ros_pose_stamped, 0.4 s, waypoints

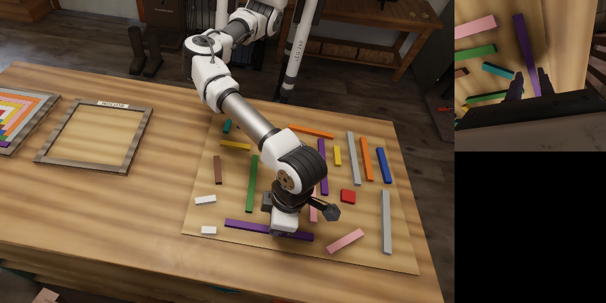R 854 114 55, -1 1 -100, 100 0 -1, 30. Base. Camera 1125 13 641, -61 -6 -79, -17 98 6
pose: {position: {x: 0.8544, y: 0.1138, z: 0.0553}, orientation: {x: -0.706, y: -0.708, z: 0.000, w: 0.007}}
gripper: {position: 0.0304}
base: {forward: 0.0000, left: 0.0000, turn_left: 0.000}

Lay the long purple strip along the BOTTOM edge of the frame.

pose: {position: {x: 0.8559, y: 0.1178, z: 0.0298}, orientation: {x: -0.703, y: -0.711, z: 0.001, w: 0.008}}
